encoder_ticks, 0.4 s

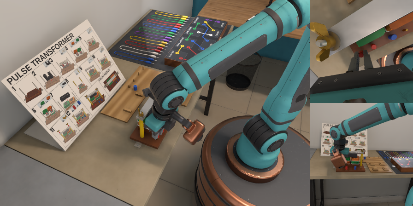R joints -16 -10 126 -10 59 -115, 529 100 43, 12 -13 -98, -70 -72 0, 14. Camera 575 638 726, -5 -71 -70, -100 8 0
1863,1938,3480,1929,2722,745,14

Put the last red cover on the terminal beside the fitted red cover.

1864,1940,3485,1928,2715,745,0
